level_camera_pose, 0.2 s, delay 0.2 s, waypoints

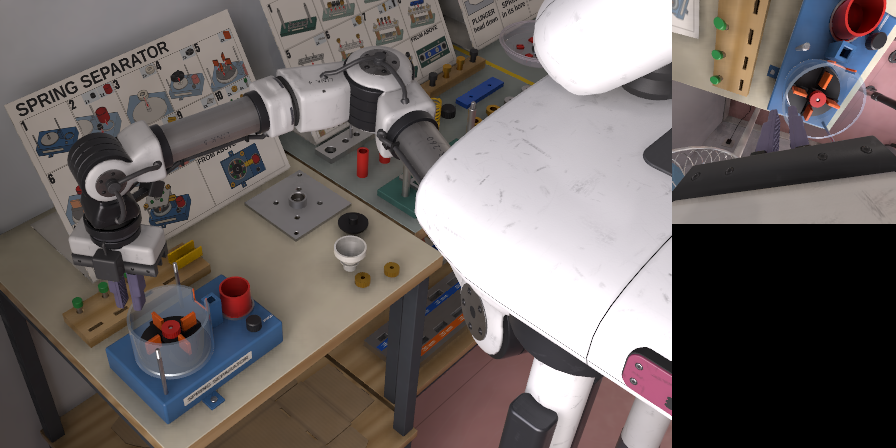R -273 858 808, 0 100 0, 98 0 -20, 13. Base. Camera 989, 0 67 75, 100 0 0
R432715452500600500598500480013 B500500500

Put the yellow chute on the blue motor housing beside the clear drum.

R434707461500600500594500534040
